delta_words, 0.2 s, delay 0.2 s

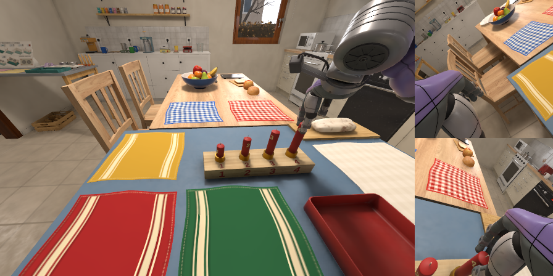R 259 191 335, 2 100 2, 47 -3 88, 19, tips 15 27 125, 24 62 125, 6 62 126, -10 43 56. L -431 47 202, 0 100 0, 5 0 -100, 96, tips 15 12 123, 21 -106 124, 4 -106 125, -13 -107 122. Base. Camera 333, 0 57 82, 100 0 0

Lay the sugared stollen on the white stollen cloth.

R right 0 open 13t500495500i500508500m500509500r500497507 B500500500
